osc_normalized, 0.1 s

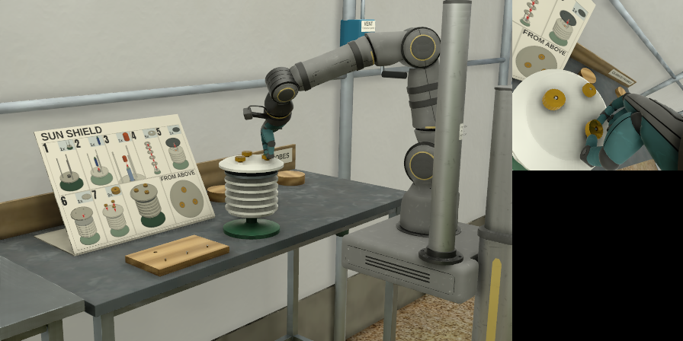R 394 194 1026, -1 1 -100, 79 -61 -1, 11, tips 15 23 90, 15 56 92, 6 38 53. Base. Camera -687 1350 1355, 68 -70 -22, -72 -70 0

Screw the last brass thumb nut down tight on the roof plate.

[0.008, -0.004, -0.001, -0.002, 0.000, 0.278, 0.66, -0.001, -0.007, 0.001, 0.001, 0.008, 0.000, 0.000, 0.000, 0.000, 0.000, 0.000, 0.000]
